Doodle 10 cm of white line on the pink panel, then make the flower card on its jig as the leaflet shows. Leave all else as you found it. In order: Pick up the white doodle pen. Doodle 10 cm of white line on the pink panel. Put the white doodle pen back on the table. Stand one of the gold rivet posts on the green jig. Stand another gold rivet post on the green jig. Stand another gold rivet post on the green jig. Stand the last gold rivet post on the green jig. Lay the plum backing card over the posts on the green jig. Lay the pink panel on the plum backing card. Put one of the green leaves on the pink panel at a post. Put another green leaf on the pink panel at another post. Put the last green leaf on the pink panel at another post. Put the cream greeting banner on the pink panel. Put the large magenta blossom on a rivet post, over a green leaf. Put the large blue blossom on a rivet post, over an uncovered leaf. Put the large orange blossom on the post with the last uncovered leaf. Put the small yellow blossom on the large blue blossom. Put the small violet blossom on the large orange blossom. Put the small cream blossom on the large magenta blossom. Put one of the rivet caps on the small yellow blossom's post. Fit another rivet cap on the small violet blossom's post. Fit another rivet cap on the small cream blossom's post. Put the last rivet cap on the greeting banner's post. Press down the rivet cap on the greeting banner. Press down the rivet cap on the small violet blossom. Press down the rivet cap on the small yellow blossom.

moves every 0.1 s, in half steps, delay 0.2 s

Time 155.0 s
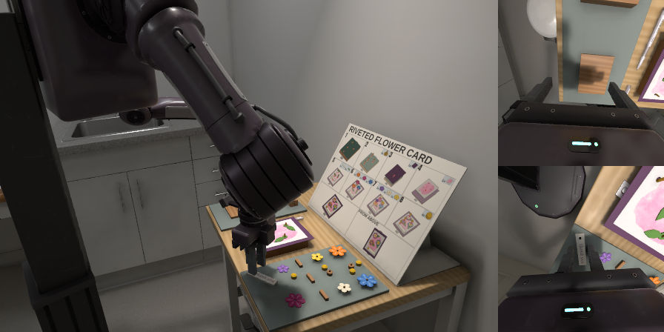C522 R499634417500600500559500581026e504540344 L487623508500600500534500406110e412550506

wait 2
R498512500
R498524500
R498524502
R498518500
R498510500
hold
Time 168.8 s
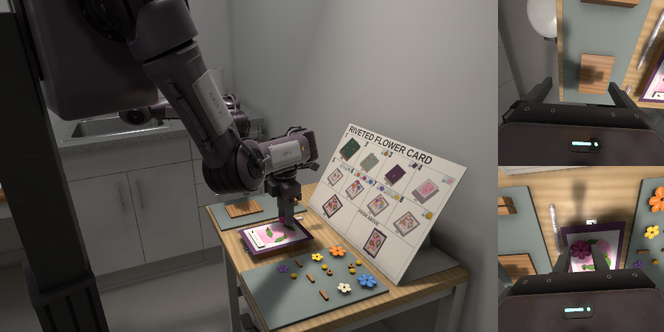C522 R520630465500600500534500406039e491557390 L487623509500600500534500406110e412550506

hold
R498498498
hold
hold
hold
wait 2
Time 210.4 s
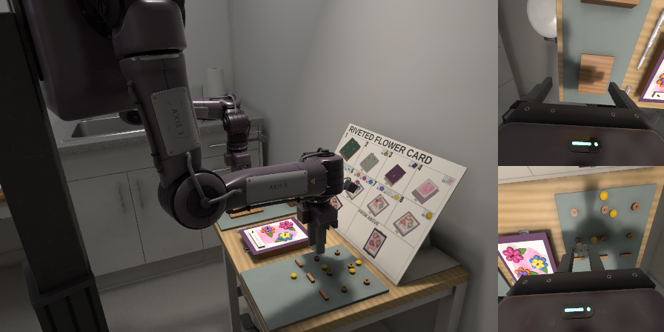C522 R534629431501600500534500406027e475561374 L487623509500600500534500406110e412550506

R459494589
R460494585
R463498580
R475508556
R485516529
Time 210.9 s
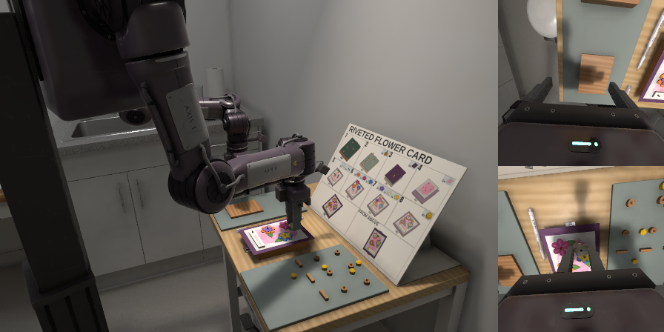C522 R524628456501600499533499406027e478561385 L487623509500600500534500406110e412550506

R493512511
hold
hold
hold
hold
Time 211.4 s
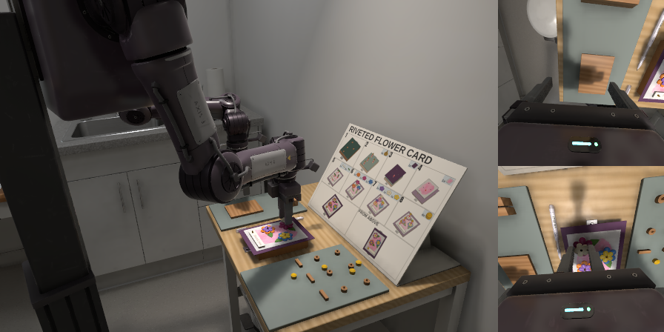C522 R520631465501600500533499406027e481560389 L487623509500600500534500406110e412550506

hold
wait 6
R501504496
R501510494
R501512494
R501510496
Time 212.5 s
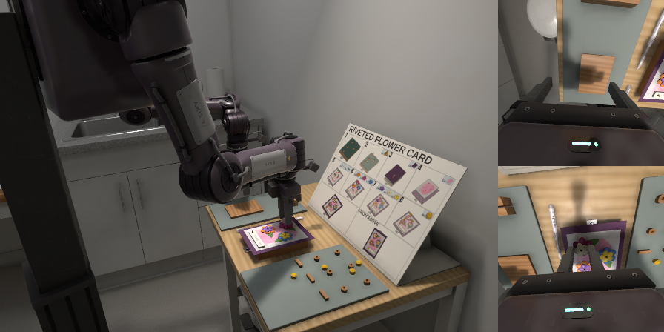C522 R520631465501600500534500406027e481560389 L487623509500600500534500406110e412550506

R498506498
hold
hold
R498498498500500500510
R498498498500500500507
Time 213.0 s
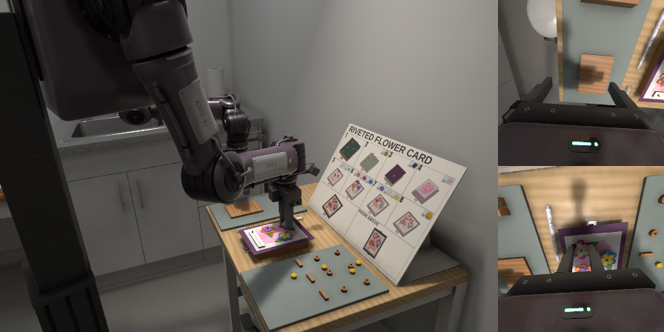C522 R521634465501600500534500406027e482560389 L487623509500600500534500406110e412550506

hold
hold
hold
hold
hold
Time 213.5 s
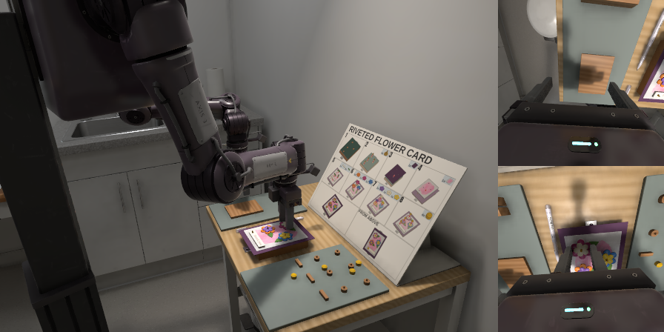C522 R520634464501600500534500406034e482560389 L487623509500600500534500406110e412550506

hold
R500480498
R506462493500498500488
R527468471500494500500e500500502
R551484446500490500500e512498492
R567496433500488500500e520496486
R572504428500488502500e527494482
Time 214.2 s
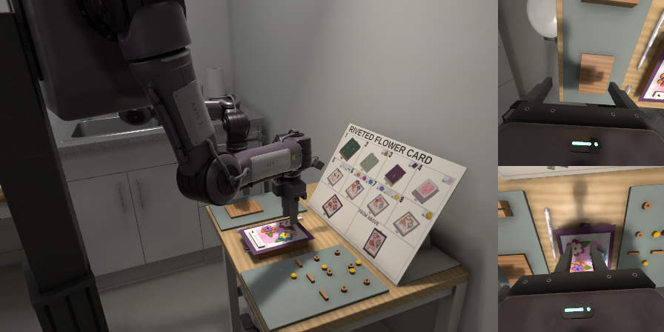C522 R525628460501600500537499407034e480560388 L487623509500600500534500406110e412550506

R572506426500488500500e533492481
R572506428500486500500e540490478
R569504430500486500500e544486477
R569504430500488500500
R567506431500488500500
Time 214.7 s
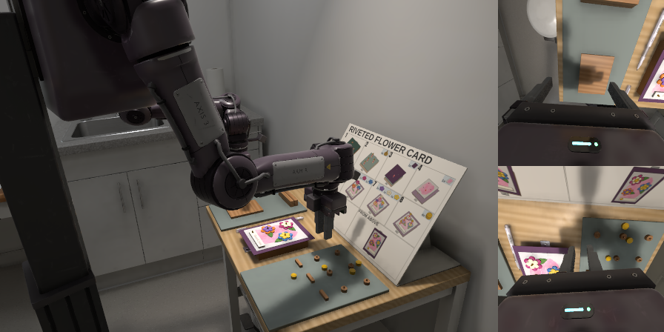C522 R545629440500600500548500412022e487559382 L487623508500600500534500406110e412550506

R562508436500490500500
R543514455500492498500
R524518475
R509512490
hold
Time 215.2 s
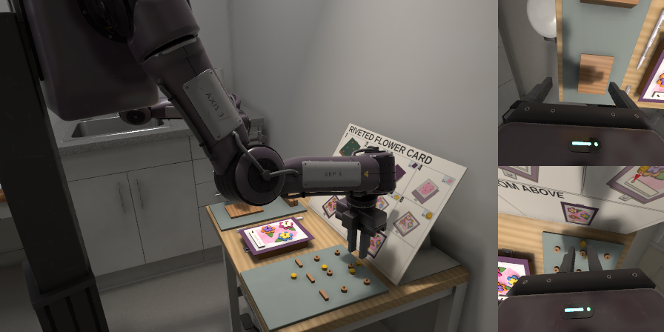C522 R561633424500600500556500417022e498554375 L487623508500600500534500406110e412550506

hold
R496498499
hold
hold
hold
hold
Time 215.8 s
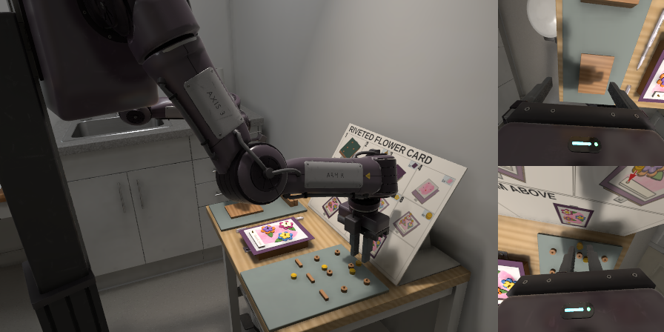C522 R561634424500600500556500417022e499554374 L487623508500600500534500406110e412550506

hold
R498498500500498500500
R498500502
R495508503
R493518503
R496520501500500500500
R498514500
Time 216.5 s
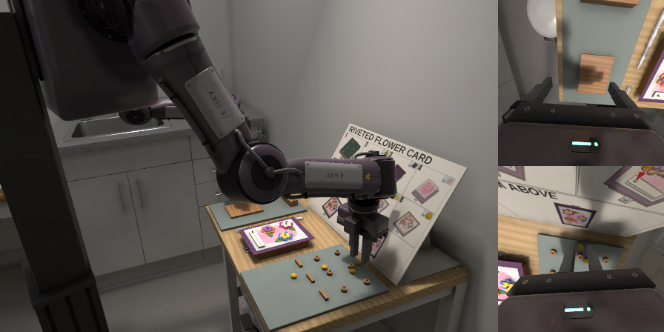C522 R561636424500600500557500418022e499553374 L487623508500600500534500406110e412550506

R498506500
hold
hold
R497498497500500500493
hold
R498498500
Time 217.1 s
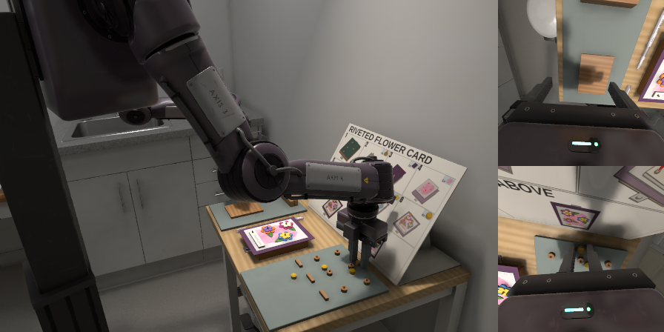C522 R561639424500600500557500418022e500553374 L487623508500600500534500406110e412550506

hold
hold
R498498500500500500494
hold
hold
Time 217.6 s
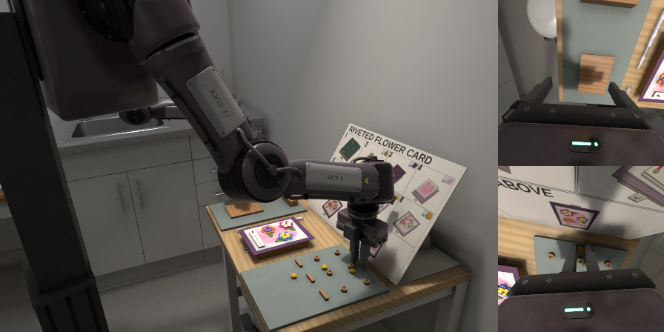C522 R561639424500600500557500418013e500553374 L487623508500600500534500406110e412550506

hold
R496498499500500500495
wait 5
R498496502
hold
R498498502
hold
hold
R494476501
R487456505
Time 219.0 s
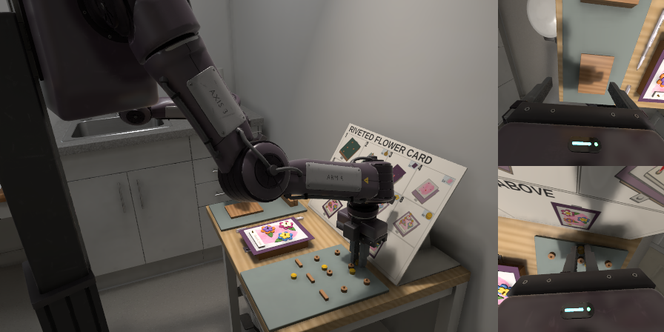C522 R561639424500600500557500418013e500553375 L487623508500600500534500406110e412550506

R460460522500502500500
R429472541500504500500
R410480551498504500500
R405484554498506500500
R405488554500506502500
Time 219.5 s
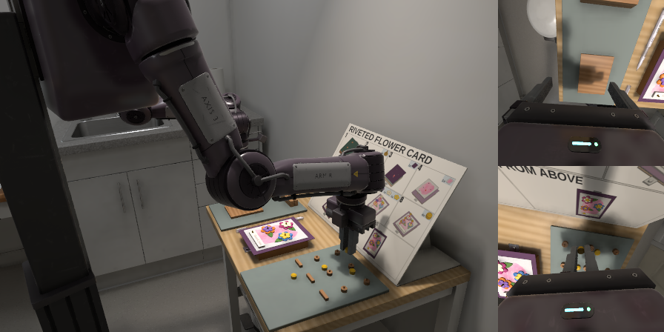C522 R553631429500600500556500417013e492557376 L487623508500600500534500406110e412550506

R407488555500504502500
R410490553500504500500
R416492546500506500500
R439504533
R463514520
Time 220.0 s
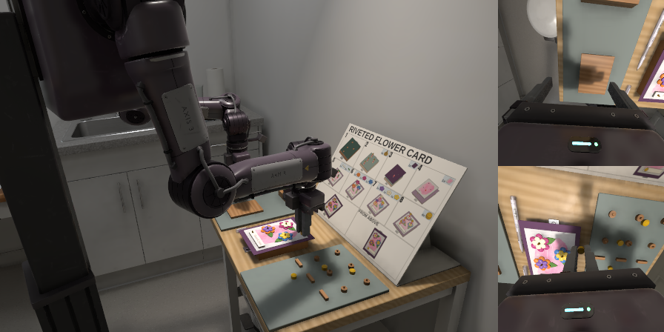C522 R527628445500600499552499414013e477561381 L487623509500600500534500406110e412550506

R484512507
hold
R500500498502500500500
hold
hold
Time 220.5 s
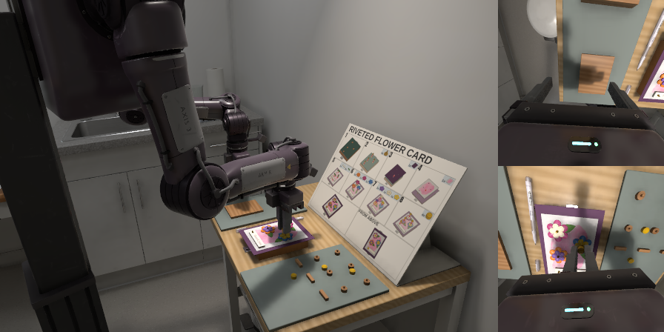C522 R518629450500600499550499413013e475561380 L487623509500600500534500406110e412550506

hold
hold
hold
R500498498
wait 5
R498506498
R500512498500502498500
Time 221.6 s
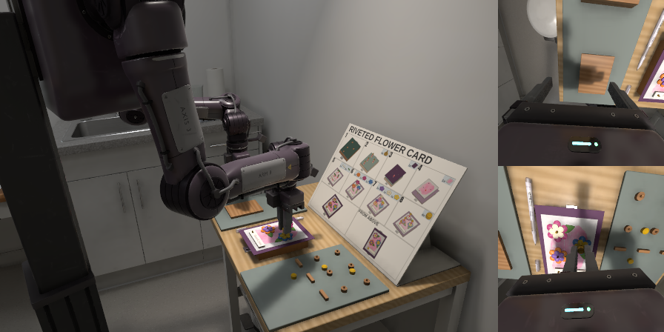C522 R518629450500600500550500413013e475561380 L487623509500600500534500406110e412550506

R500510498
R500508498
hold
R498500500
hold
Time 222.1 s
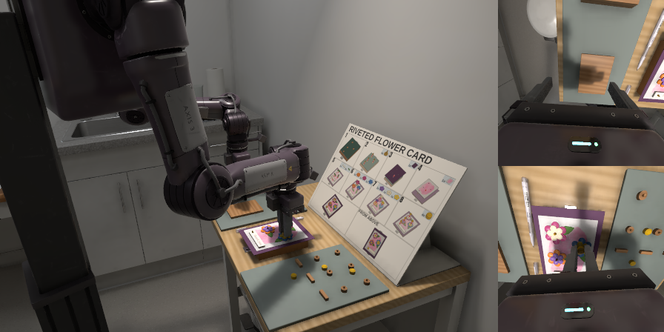C522 R519632450500600500549500413013e477561378 L487623509500600500534500406110e412550506

hold
R498506498
R497512495
R495516493
R494518492
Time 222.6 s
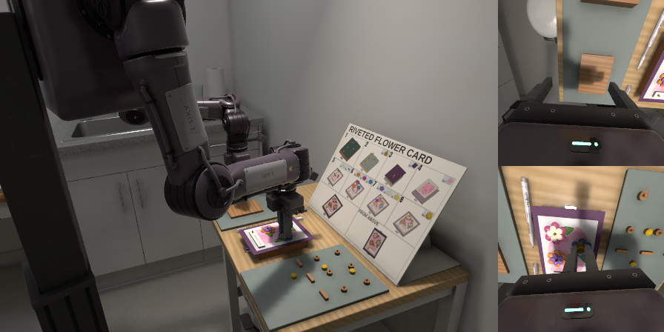C522 R519632450501600500549500413013e477561378 L487623509500600500534500406110e412550506

R495516493
hold
hold
R499504496
R500498498498500502510
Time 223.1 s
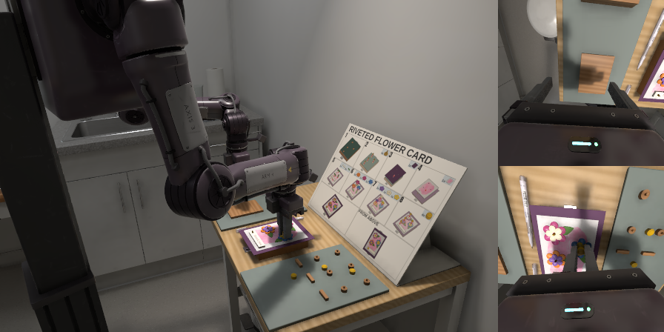C522 R518633450501600501549500413013e478561377 L487623509500600500534500406110e412550506

R500496500500500502508
R498496500500500500500
hold
hold
hold
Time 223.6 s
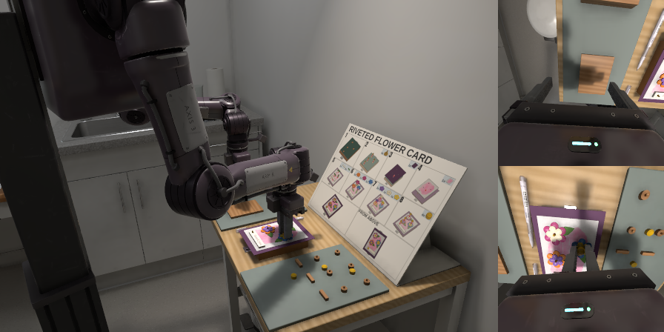C522 R518633450500600500549500413022e477561378 L487623509500600500534500406110e412550506

hold
hold
R498478498
R500462490
R502472457500496500500e475504494
R501490422500494500500e475502468
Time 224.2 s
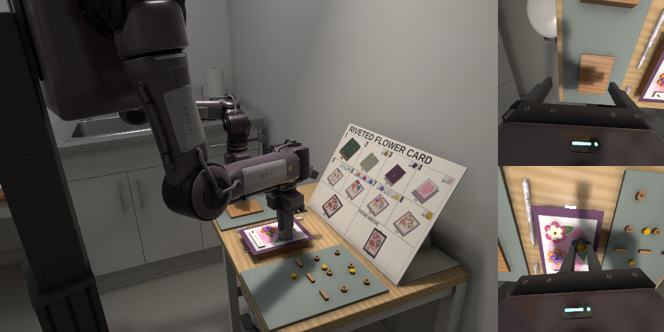C522 R519630450500600500549500413021e476561379 L487623509500600500534500406110e412550506

R504504402500494500500
R505512397500492500500
R506514401500492500500
R505516409500494500500
R502520437
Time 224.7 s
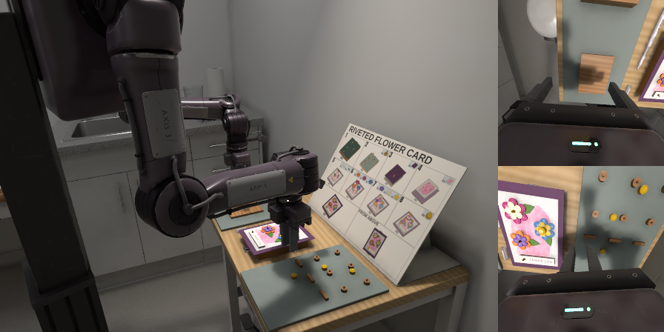C522 R520629427500600500555500416021e468561368 L487623508500600500534500406110e412550506

R500522465498498500500
R500516484
hold
hold
hold
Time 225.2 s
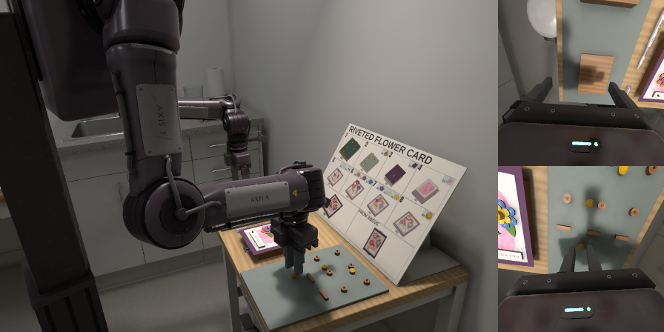C522 R520634415500600500557499418021e468558354 L487623508500600500534500406110e412550506

hold
hold
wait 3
R498510502502500500500
R498522502
R498522500
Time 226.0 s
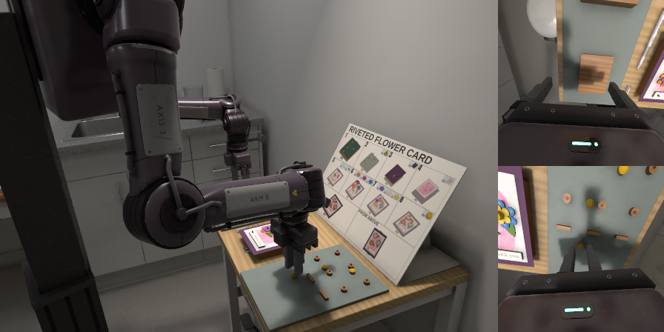C522 R520634415500600500557500418021e468558354 L487623508500600500534500406110e412550506

R498518498
hold
hold
hold
R498500500500500500493
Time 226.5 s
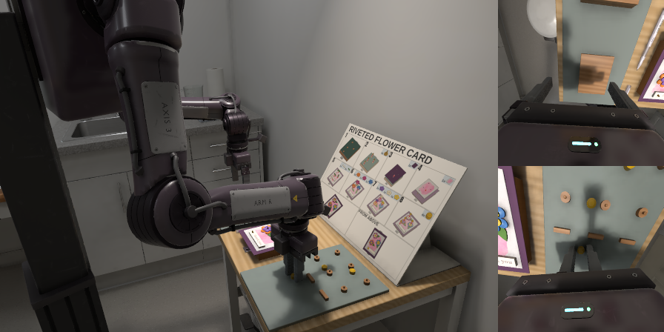C522 R520639415500600500557500418021e471556352 L487623508500600500534500406110e412550506

hold
hold
R498498500
R498498500500500500495
hold
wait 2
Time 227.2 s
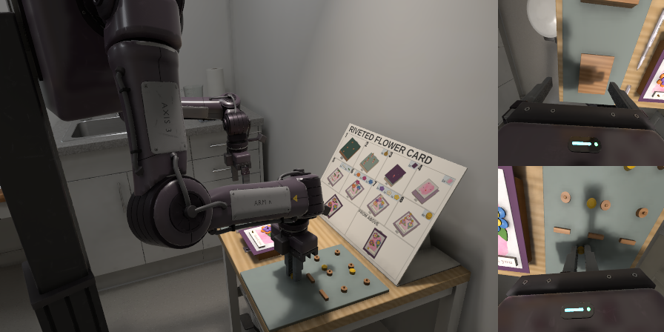C522 R520639415500600500557500418013e471557352 L487623508500600500534500406110e412550506

R498498500500500500495
R498498500500500500504
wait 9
R498500502
hold
hold
hold
R498478502
R494460507
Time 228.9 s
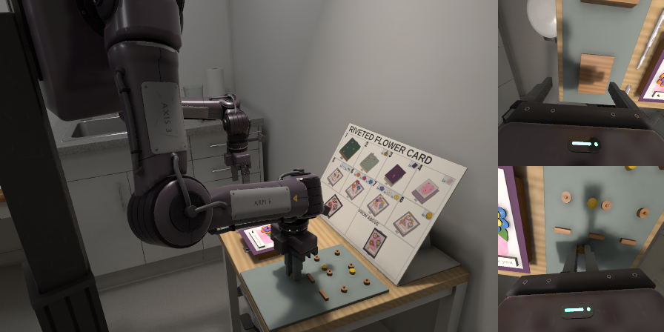C522 R520639415500600500557500418013e471557353 L487623508500600500534500406110e412550506

R486462536500502500500
R476470568500504500500
R471478590498506500500
R467486597498506500500
R469486598500504500500
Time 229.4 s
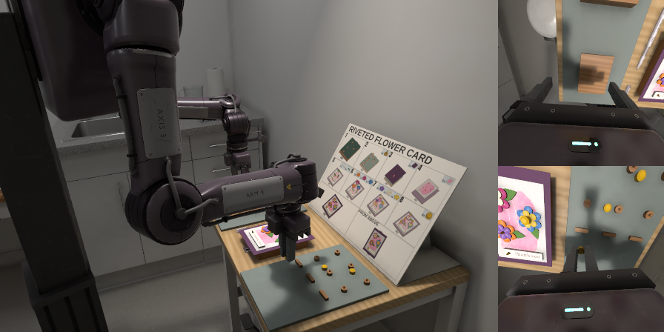C522 R517631426500600501555501416013e467560361 L487623508500600500534500406110e412550506

R468486593502504500500
R469488591502506500500
R473492584500506498500
R480502559
R488514532
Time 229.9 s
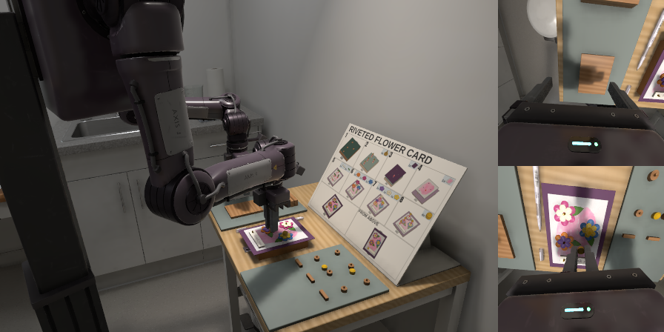C522 R509628453500600500550500414013e469562377 L487623509500600500534500406110e412550506

R495512513
hold
hold
hold
hold
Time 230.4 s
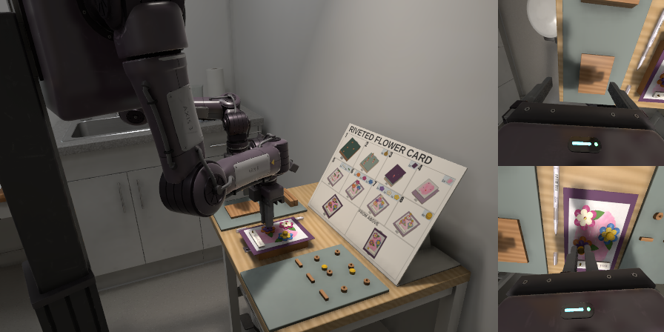C522 R507630460500600500550500413013e474562382 L487623509500600500534500406110e412550506

hold
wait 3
R498504498500502500490
R500510498e515498506
R501510496e518498504
R500508498
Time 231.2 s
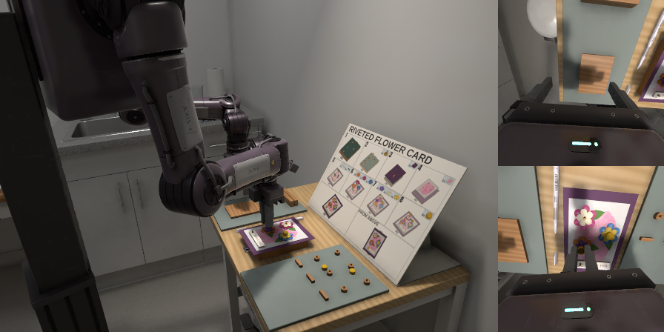C522 R507630460500600500549500413013e474562382 L487623509500600500534500406110e412550506

R498506498
hold
hold
R499506496
R497512495
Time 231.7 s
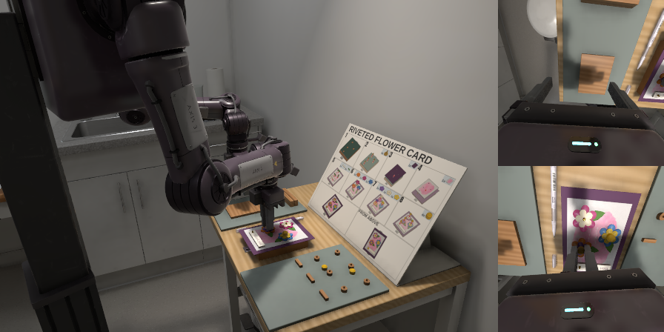C522 R507632460500600500549500413013e476561381 L487623509500600500534500406110e412550506

R495516493500500502500
R495520493
R495518493
hold
R495514493
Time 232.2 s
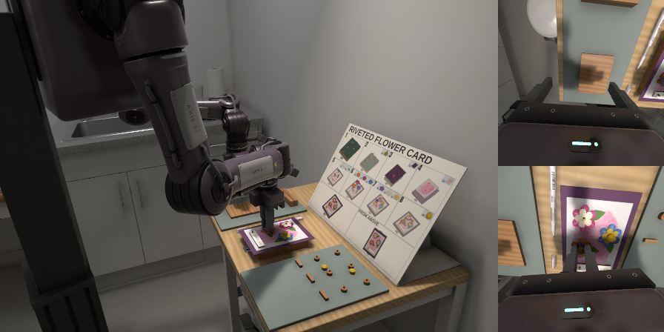C522 R507633460500600501549501413014e477561381 L487623509500600500534500406110e412550506

hold
hold
R497508495
R498498498500500500510
R500496500500500500508
hold
